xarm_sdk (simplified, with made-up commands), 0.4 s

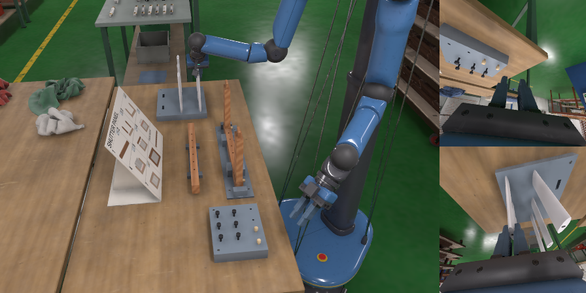R 393 -521 213, -17 -47 -87, 94 -34 0, 11. L 453 375 141, 66 7 -75, -10 99 0, 24. Base. Camera 986 1000 982, -34 -74 -59, -90 43 -2
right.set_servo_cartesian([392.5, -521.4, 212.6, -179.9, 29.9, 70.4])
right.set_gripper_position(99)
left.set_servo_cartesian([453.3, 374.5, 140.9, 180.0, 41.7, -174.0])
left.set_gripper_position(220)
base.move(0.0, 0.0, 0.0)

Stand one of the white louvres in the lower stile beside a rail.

right.set_servo_cartesian([393.5, -512.7, 246.6, -179.9, 29.9, 71.6])
right.set_gripper_position(0)
left.set_servo_cartesian([453.4, 374.6, 140.8, 180.0, 41.7, -174.0])
base.move(-0.1, -0.1, 0.0)
